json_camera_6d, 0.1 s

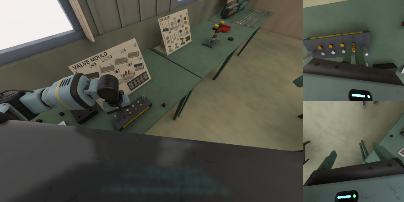R 421 -42 238, 0 56 83, -99 -9 6, 110. L -155 69 539, 1 57 82, -92 33 -22, 12. Base. Head 6 55. Camera 574, 0 -57 -82
{"right": {"position": [0.421, -0.042, 0.238], "rotation": [-0.111, 0.821, -0.560, -0.994, -0.091, 0.063], "gripper": 0.110}, "left": {"position": [-0.155, 0.069, 0.539], "rotation": [0.400, 0.750, -0.526, -0.916, 0.332, -0.224], "gripper": 0.012}, "base": [0.000, 0.000, 0.000], "head": [0.111, 0.968]}

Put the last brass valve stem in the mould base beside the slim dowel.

{"right": {"position": [0.421, -0.042, 0.238], "rotation": [-0.111, 0.821, -0.560, -0.994, -0.091, 0.063], "gripper": 0.110}, "left": {"position": [-0.155, 0.072, 0.543], "rotation": [0.400, 0.750, -0.526, -0.916, 0.331, -0.224], "gripper": 0.000}, "base": [0.000, 0.000, 0.000], "head": [0.111, 0.968]}
